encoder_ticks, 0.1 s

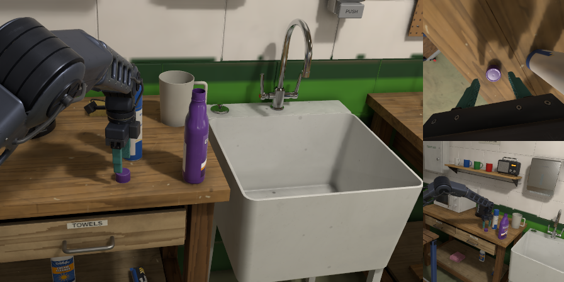R joints -27 49 42 82 -35 62 -85, 652 581 57, 0 0 -100, 34 94 0, 63. Camera 588 -515 743, 23 84 -49, 97 -22 7
1738,2605,2521,2979,1653,2755,1084,63

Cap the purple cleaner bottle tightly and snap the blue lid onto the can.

1734,2623,2509,2990,1641,2727,1092,63
